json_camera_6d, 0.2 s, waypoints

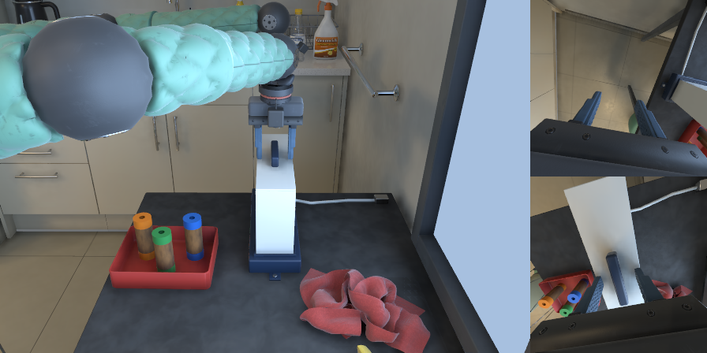R 21 -52 975, 0 88 48, 100 1 0, 56. L 21 -229 1277, 0 88 48, 0 48 -88, 60. Camera 1416, 0 -88 -48
{"right": {"position": [0.021, -0.052, 0.975], "rotation": [0.006, -0.484, 0.875, 1.000, 0.006, -0.004], "gripper": 0.056}, "left": {"position": [0.021, -0.229, 1.277], "rotation": [1.000, 0.002, 0.001, 0.000, 0.480, -0.877], "gripper": 0.060}}

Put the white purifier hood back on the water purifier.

{"right": {"position": [0.021, -0.053, 0.975], "rotation": [0.008, -0.484, 0.875, 1.000, 0.005, -0.006], "gripper": 0.058}, "left": {"position": [0.021, -0.230, 1.277], "rotation": [1.000, 0.004, 0.002, 0.000, 0.486, -0.874], "gripper": 0.060}}
